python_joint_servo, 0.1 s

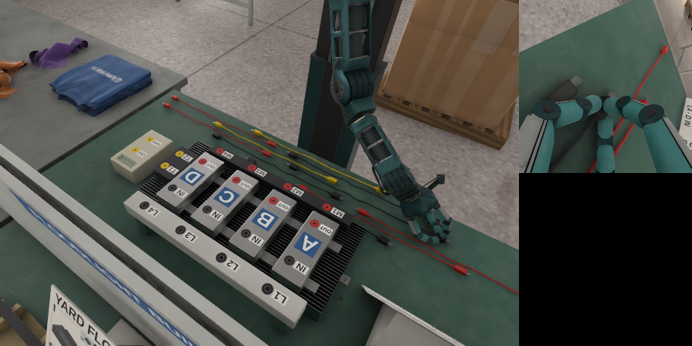R joints -58 17 55 45 -75 -1, 214 469 21, 0 78 -63, 87 31 38, 10, tips 0 -14 151, 6 3 151, -16 10 152. Torso joints 811. Base. Camera 890 317 769, -56 -37 -74, -57 82 3
arm.servo_j([-1.012, 0.291, 0.959, 0.791, -1.301, -0.019])
arm.gripper.move(0.010)
arm.move_thumb(0.000, -0.014, 0.151)
arm.move_index(0.006, 0.003, 0.151)
arm.move_middle(-0.016, 0.010, 0.152)
torso.move(0.811)
base.move(0.000, 0.000, 0.000)

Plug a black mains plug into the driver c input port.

arm.servo_j([-1.015, 0.279, 0.973, 0.787, -1.292, -0.017])
arm.gripper.move(0.000)
arm.move_thumb(0.000, -0.010, 0.149)
arm.move_index(-0.003, -0.001, 0.146)
arm.move_middle(-0.005, 0.003, 0.146)
